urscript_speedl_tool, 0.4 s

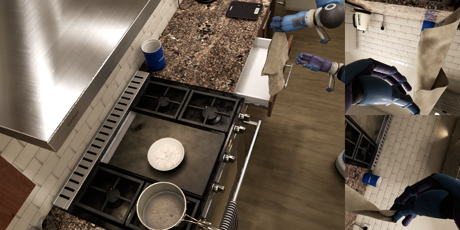R 297 924 1116, -26 52 81, -96 -7 -27, 0, tips 11 40 143, 23 44 142, 6 49 144, -11 41 137. L 425 1179 1115, -77 -55 -32, 47 -15 -87, 28, tips 15 -21 145, 23 -64 142, 6 -64 142, -11 -63 137. Camera 2310, -14 79 60, 99 17 0

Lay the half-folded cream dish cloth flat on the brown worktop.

speedl(in_tool([0.000, -0.001, -0.001, 0.00, 0.01, 0.00]), a=5) # right
rq_move(254) # right
set_thumb([0.000, 0.000, 0.000]) # right
set_index([0.000, 0.000, 0.000]) # right
set_middle([0.000, 0.000, 0.000]) # right
set_ring([0.000, 0.000, 0.000]) # right
speedl(in_tool([-0.014, -0.026, -0.001, -0.03, -0.07, 0.06]), a=5) # left
rq_move(195) # left
set_thumb([0.000, 0.000, 0.000]) # left
set_index([0.000, 0.000, 0.000]) # left
set_middle([0.000, 0.000, 0.000]) # left
set_ring([0.000, 0.000, 0.000]) # left
